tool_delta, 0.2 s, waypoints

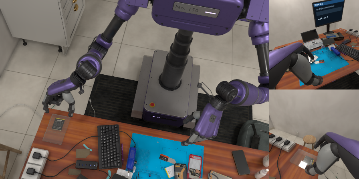R -344 1562 772, -8 90 -42, -99 -2 14, 76, tips 26 12 218, 26 151 220, 11 76 130, -17 70 116, -37 68 104. L 390 1518 644, -40 91 6, 18 1 98, 73, tips 26 -14 218, 26 -150 220, 11 -76 130, -17 -70 116, -37 -69 105. Camera 1694, 6 85 52, 100 -7 0

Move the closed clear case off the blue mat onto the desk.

R494489444502496498501t500500500i500500500m500500500r500500500l501500500 L500501501500500500500t500500500i500500500m500501500r500500499l500500499
